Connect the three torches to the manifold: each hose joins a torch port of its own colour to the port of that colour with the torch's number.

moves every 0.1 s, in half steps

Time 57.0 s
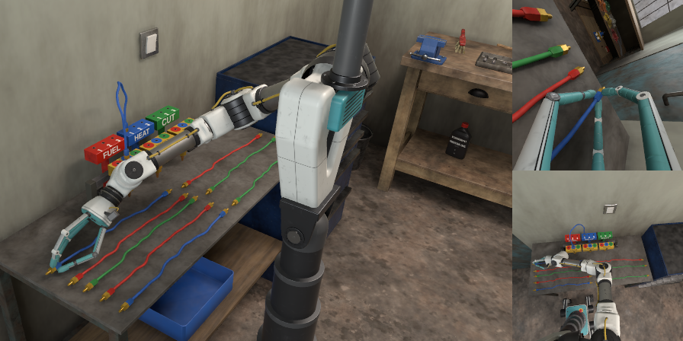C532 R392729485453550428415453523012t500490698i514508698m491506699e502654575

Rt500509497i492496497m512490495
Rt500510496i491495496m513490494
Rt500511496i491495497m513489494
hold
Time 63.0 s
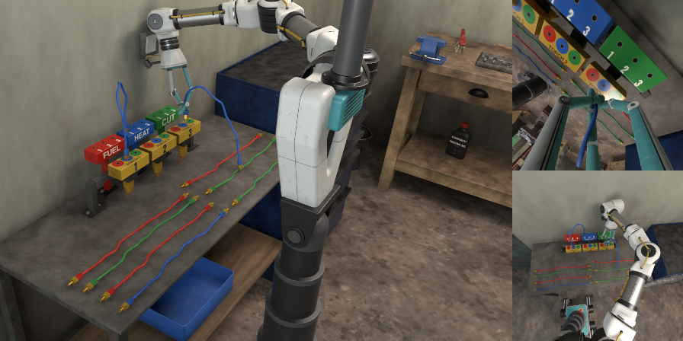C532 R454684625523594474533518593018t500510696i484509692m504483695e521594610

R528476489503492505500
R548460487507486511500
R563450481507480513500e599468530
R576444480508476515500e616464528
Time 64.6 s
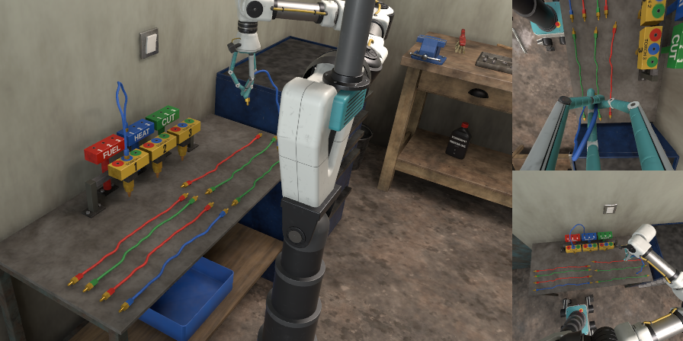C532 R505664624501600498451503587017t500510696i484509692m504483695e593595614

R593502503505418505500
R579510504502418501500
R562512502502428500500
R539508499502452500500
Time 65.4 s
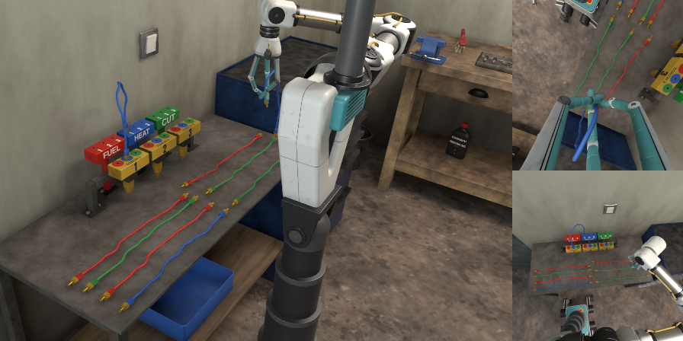C532 R519666625500600500415500553015t500509697i487510693m502484696e608602607

hold
hold
hold
hold
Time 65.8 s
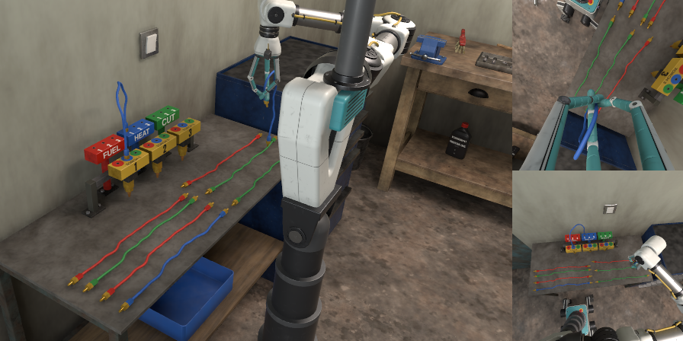C532 R519666625500600499415501553014t500508697i489511694m502484697e608602608

hold
hold
hold
hold
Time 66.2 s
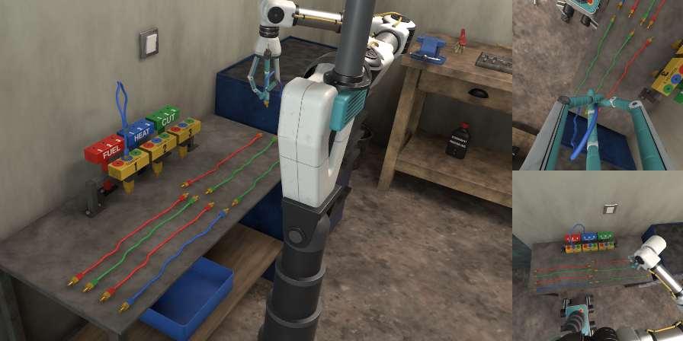C532 R519666625500600499415501553013t500508697i489511694m502484697e608602608

hold
hold
hold
hold
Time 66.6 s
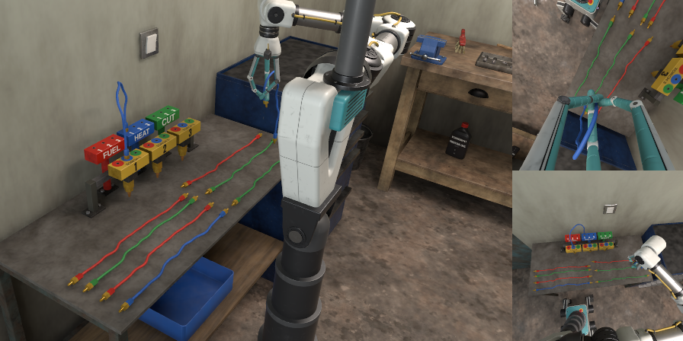C532 R519666626500600499415501553012t500507697i491512695m501484697e608602608

hold
hold
hold
R501496496502500501500
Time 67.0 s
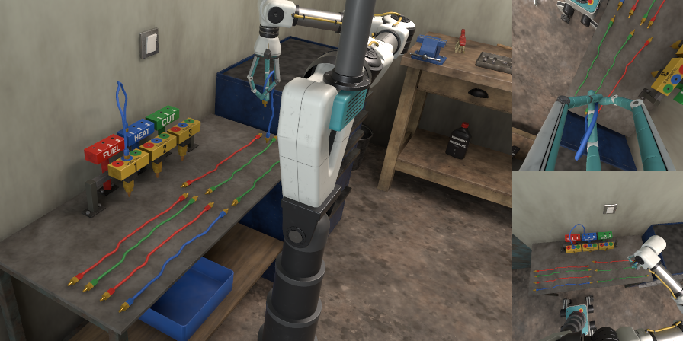C532 R519666626500600499415501553010t500506698i494512696m500485697e608602608

hold
hold
hold
hold
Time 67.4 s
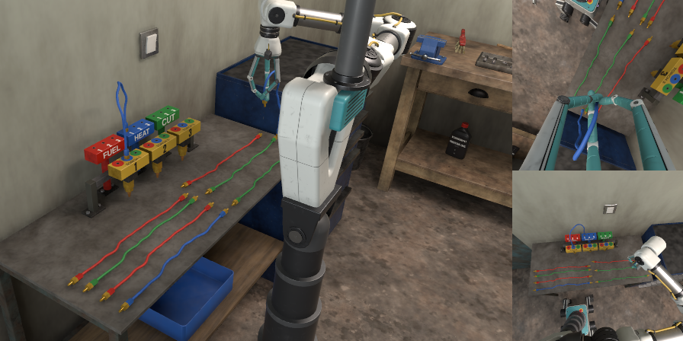C532 R519666625500600500415500553009t500506698i494512696m500485697e608602607

hold
R501498498
hold
hold
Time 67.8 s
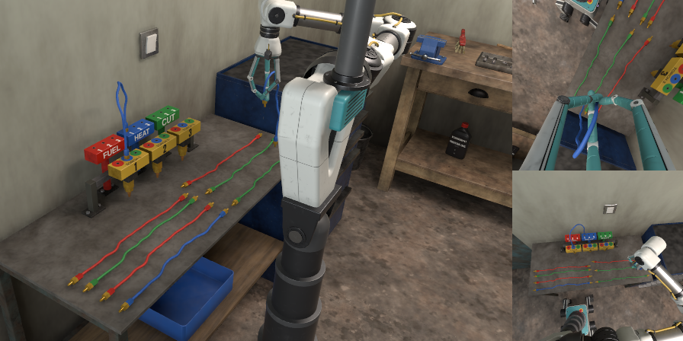C532 R519666626500600500415500553009t500506698i494512696m500485697e608602607

hold
hold
hold
hold
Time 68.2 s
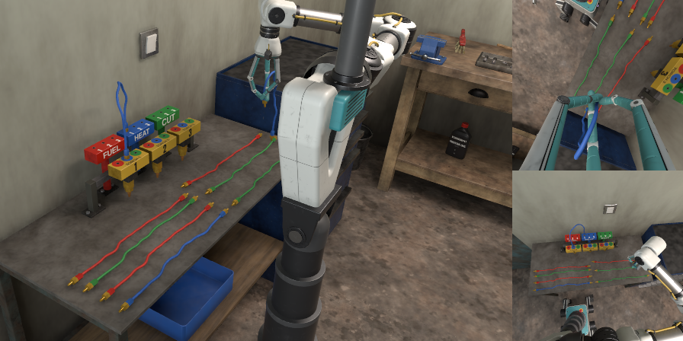C532 R519666626500600500415500553009t500506698i494512696m500486697e608602607

hold
hold
hold
hold
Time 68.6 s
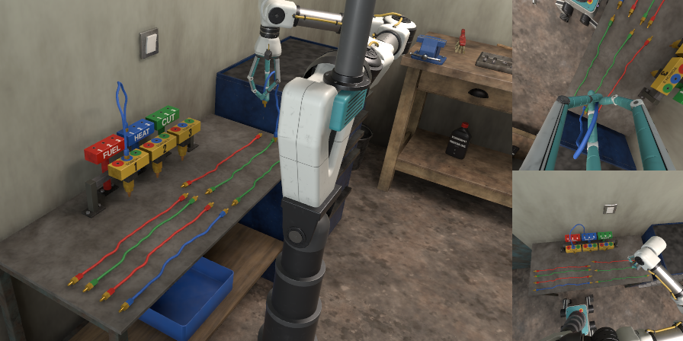C532 R519666626500600500415500553009t500506698i494512696m500486697e608602607

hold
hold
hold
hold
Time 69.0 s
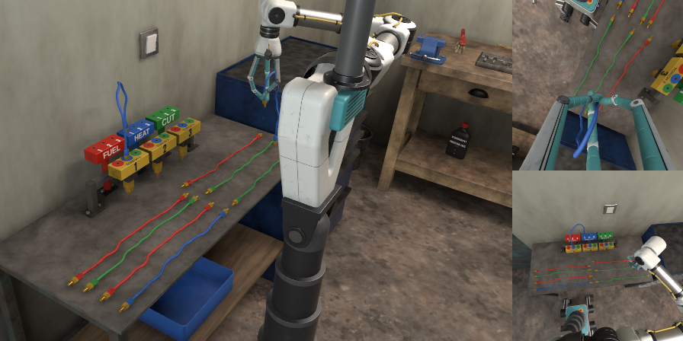C532 R519666626500600500415500553009t500506698i494512696m500486697e608602607

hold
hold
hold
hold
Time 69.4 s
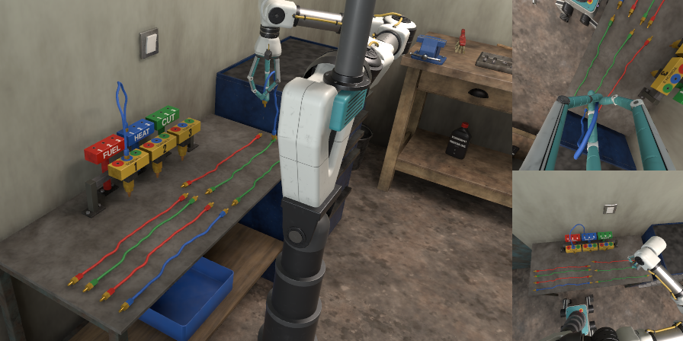C532 R519666626500600500415500553009t500506698i494512696m500486697e608602607

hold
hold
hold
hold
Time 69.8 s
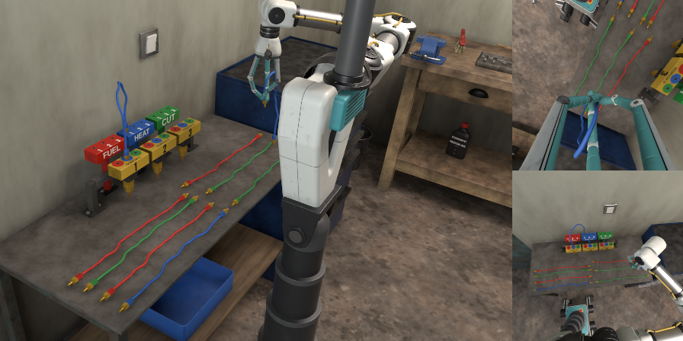C532 R519666626500600500415500553009t500506698i494512696m500486697e608602607

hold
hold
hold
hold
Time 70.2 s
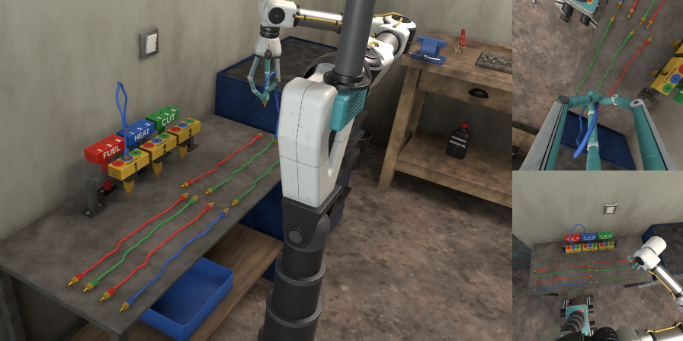C532 R519666626500600500415500553009t500505698i494512696m500486697e608602607

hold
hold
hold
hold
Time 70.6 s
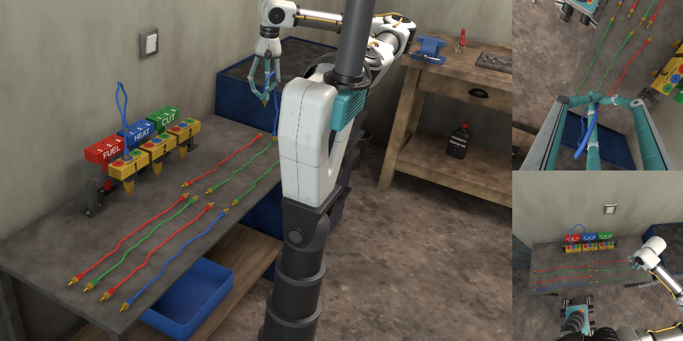C532 R519666626500600500415500553009t500505698i494512696m500486698e608602607

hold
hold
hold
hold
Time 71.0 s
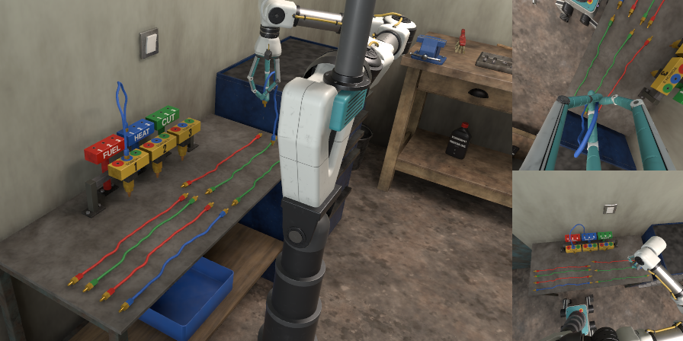C532 R519666626500600500415500553009t500505698i494512696m500486698e608602607

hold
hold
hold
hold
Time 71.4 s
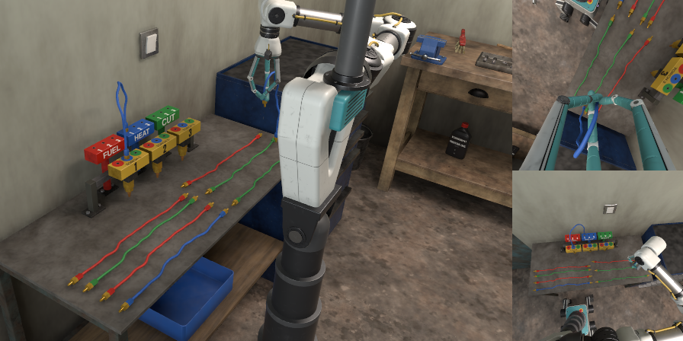C532 R519666626500600500415500553009t500505698i494512696m500486698e608602607

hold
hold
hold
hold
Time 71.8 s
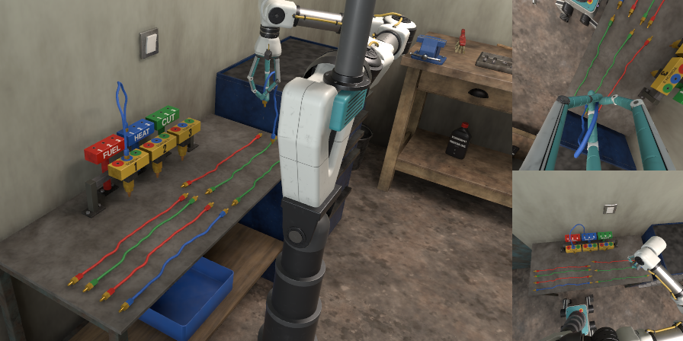C532 R519666626500600500415500553009t500505698i494512696m500486698e608602607

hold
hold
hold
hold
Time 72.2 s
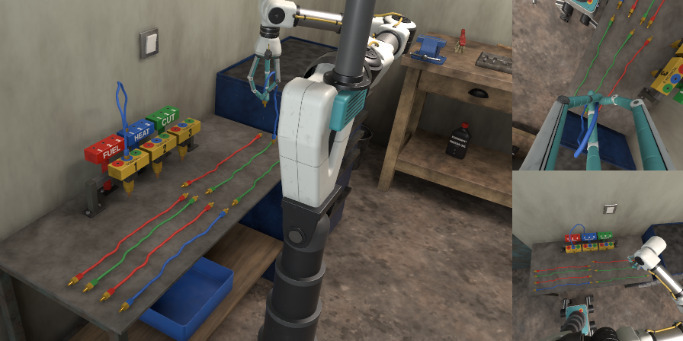C532 R519666626500600500415500553009t500505698i494512696m500486698e608602607

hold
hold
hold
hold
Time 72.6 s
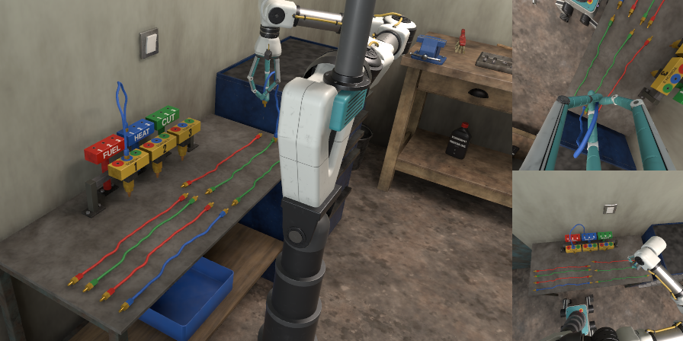C532 R519666626500600500415500553009t500505698i494512696m500486698e608602607

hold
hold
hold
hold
